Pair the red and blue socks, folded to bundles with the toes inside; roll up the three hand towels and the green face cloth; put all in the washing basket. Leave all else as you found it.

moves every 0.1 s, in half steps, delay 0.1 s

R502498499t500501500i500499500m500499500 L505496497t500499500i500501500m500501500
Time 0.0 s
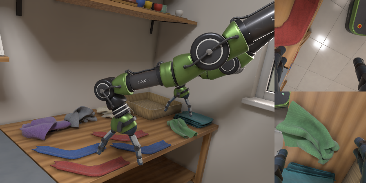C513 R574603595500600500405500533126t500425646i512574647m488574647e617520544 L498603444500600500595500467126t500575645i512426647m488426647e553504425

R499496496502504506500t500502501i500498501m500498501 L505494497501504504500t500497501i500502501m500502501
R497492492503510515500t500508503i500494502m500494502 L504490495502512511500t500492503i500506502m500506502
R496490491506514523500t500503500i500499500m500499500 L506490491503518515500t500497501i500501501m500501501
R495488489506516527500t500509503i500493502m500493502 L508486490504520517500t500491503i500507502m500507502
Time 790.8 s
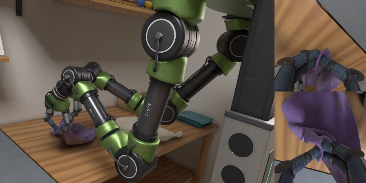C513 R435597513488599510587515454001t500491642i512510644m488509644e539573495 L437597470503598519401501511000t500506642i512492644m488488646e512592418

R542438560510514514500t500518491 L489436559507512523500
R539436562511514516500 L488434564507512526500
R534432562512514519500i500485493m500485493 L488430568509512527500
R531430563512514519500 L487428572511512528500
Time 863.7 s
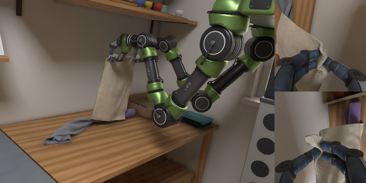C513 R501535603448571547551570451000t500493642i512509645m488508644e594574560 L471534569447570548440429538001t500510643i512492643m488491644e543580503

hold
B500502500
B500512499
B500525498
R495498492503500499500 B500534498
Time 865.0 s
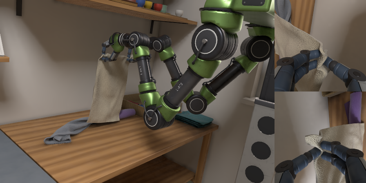C513 R493535594448571548550571450000t500493642i512509645m488508644e584574549 L463534561447570548441429539001t500510643i512492643m488491644e533580493

hold
hold
hold
hold
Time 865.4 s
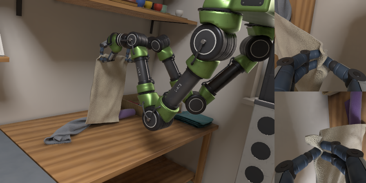C513 R491535591448571548551571451000t500493642i512509645m488508644e584574548 L461534558448570548440429538001t500510643i512492643m488491644e533580492

hold
hold
hold
hold
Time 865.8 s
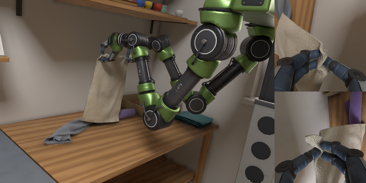C513 R492535592448571548551571451000t500493642i512509645m488508644e584574549 L461534559448570548440429538001t500510643i512492643m488491644e533580492

R504498500 L504498500
R507498504 L507498504 B500502500
R510498506 L510498506 B500504500
R511498509 L511498509 B500506500
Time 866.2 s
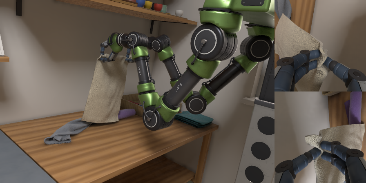C513 R492535592448571548551571451000t500493642i512509645m488508644e584574548 L461534559448570548440429538001t500510643i512492643m488491644e533580492

R514498511 L514498511 B500508500
R518498513 L518498513 B500510500
R520498517 L520498517 B501511500
R522498521 L523498519 B501512500
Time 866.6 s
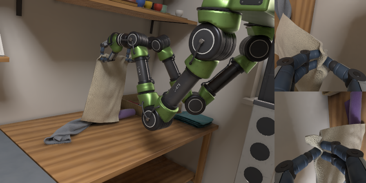C513 R491535592448571548551571451000t500493642i512509645m488508644e583575547 L461534558448570548440429538001t500510643i512492643m488491644e532580491

R524498525 L524498525 B500513500
R527498524 L526498526 B500514500
R532498525 L529498525 B500515500
R531500526 L531498526 B500516500
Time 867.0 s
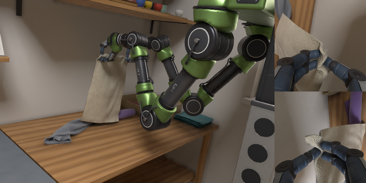C513 R491535592448571548551571451000t500493642i512509645m488508644e581576545 L461534559448570548440429538001t500510643i512492643m488491644e530580489

R530498528 L530498528 B501516500
R530498528 L530498528 B501516500
R529498530 L530498528 B500516500
R530498528 L530498528 B500515500
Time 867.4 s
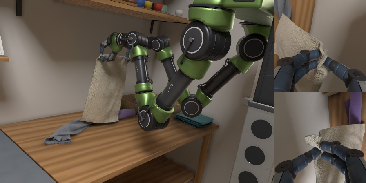C513 R491535591448571548551571451000t500493642i512509645m488508644e578577543 L461534558448570548440429538001t500510643i512492643m488491644e527580487

R529498525 L531496526 B501514500
R529498525 L527498524 B500514501
R526500523 L526500523 B500513500
R523498519 L522498518 B500511500
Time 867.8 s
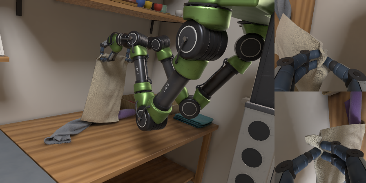C513 R491535592448571548551571451000t500493642i512509645m488508644e576578540 L461534559448570548440429538001t500510643i512492643m488491644e525579484

R520498517 L522498518 B501509500
R518498516 L518498516 B500508500
R515498514 L515498514 B500507500
R512498507 L512498507 B500505500
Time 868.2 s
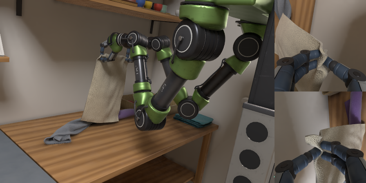C513 R491535592448571548551571451000t500493642i512509645m488508644e575579539 L461534559448570548440429538001t500510643i512492643m488491644e524579483

R508498503 L508498503
hold
hold
hold
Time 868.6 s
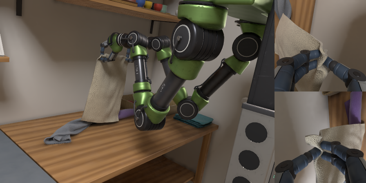C513 R491535592448571548551571451000t500493642i512509645m488508644e575579538 L461534559448570548440429538001t500510643i512492643m488491644e523579482

hold
hold
hold
hold
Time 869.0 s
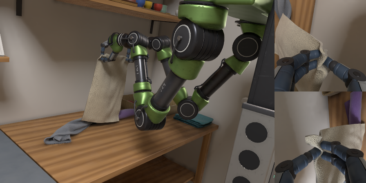C513 R492535592448571548551571451000t500493642i512509645m488508644e575579539 L461534559448570548440429538001t500510643i512492643m488491644e523579483

hold
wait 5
R491514506497500501500 L491516506493506503500
R481532514496500500500 L483534513488512504500
R481548514493500496500 L482552510486510500500
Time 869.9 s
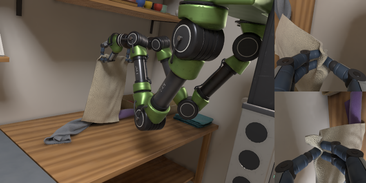C513 R491535592448571548551571451000t500493642i512509645m488508644e575579539 L461535559448570548441429539001t500510643i512492643m488491644e523579482

R490556505493500493500 L491558504488506497500
R505556492493500493500 L507556493492502495500
R519554481493500493500 L521554482493500493500
R532550473493500493500 L532550473494500491500
